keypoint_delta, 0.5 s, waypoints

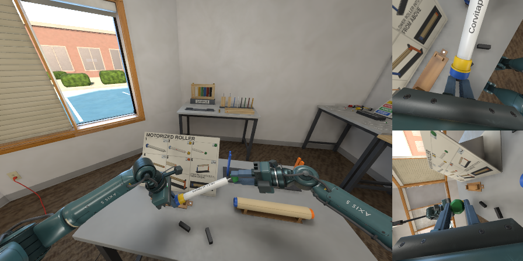R 150 385 362, -87 36 34, 38 93 0, 30. L -84 490 332, 38 92 10, 16 4 -99, 10. Base. Camera 607, 0 45 89, 100 0 0

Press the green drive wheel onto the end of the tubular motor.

R490504499511527499488471499 L500499500498500509502501490 B500500500
